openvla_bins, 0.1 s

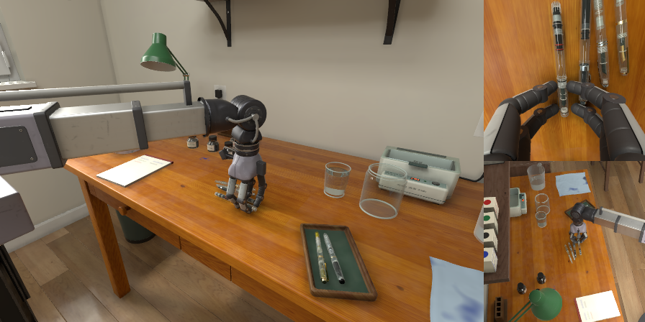R 14 113 670, 1 91 42, 63 -34 70, 11, tips 18 -16 146, 18 10 144, -18 17 146, -18 -16 146. Camera 392, -1 -91 -41

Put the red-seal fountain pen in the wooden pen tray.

129 128 127 128 128 128 54 128 128 128 128 130 129 128 128 128 128 128 128
